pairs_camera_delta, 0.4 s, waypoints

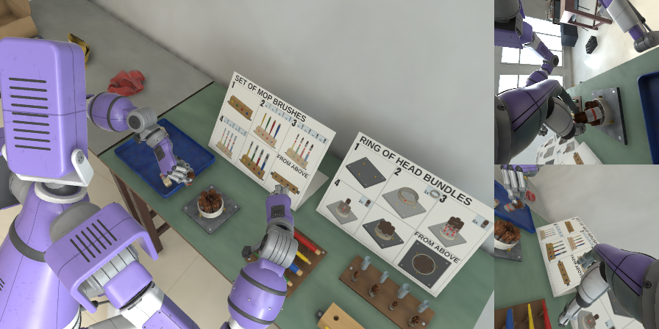R 91 134 1036, 25 24 94, -10 -96 27, 96, tips 15 -12 123, 21 106 124, 4 106 125, -13 107 122. L -181 33 1173, 72 41 56, -4 -78 63, 10, tips 16 -29 124, 16 -63 125, 7 -45 63, -10 -42 56. Base. Camera 1062, 0 -63 -78

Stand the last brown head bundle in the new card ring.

R: position x=+0 y=+0 z=+0 thumb thumb_x=+0 thumb_y=+0 thumb_z=+0 index index_x=+0 index_y=+0 index_z=+0 ring ring_x=+0 ring_y=+0 ring_z=+0 | L: position x=+52 y=+37 z=-23 rotation rx=-0.4 ry=+19.3 rz=-5.3 grip=-10 thumb thumb_x=+1 thumb_y=-12 thumb_z=-3 index index_x=+2 index_y=+12 index_z=-4 middle middle_x=+0 middle_y=+0 middle_z=+0 ring ring_x=+0 ring_y=+0 ring_z=+0 | base forward=-1 left=+0 turn_left=+0.0
